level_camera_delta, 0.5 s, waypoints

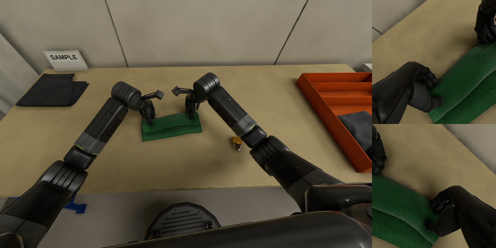R 21 554 462, -7 97 -24, -22 22 95, 32, tips 15 23 124, 20 70 126, 4 71 125, -12 71 122, -28 73 109. L -155 555 427, 14 97 -22, 5 -22 -97, 32, tips 15 -23 125, 21 -70 126, 4 -70 126, -13 -71 122, -28 -73 109. Base. Head -8 52. Camera 586, 0 81 59, 100 0 0

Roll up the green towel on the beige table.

R500505500500500500501t500500500i500500500r500500500l500500500 L500506500500500500501t500500500i500500500m500500500r500500500l500500500 B500500500
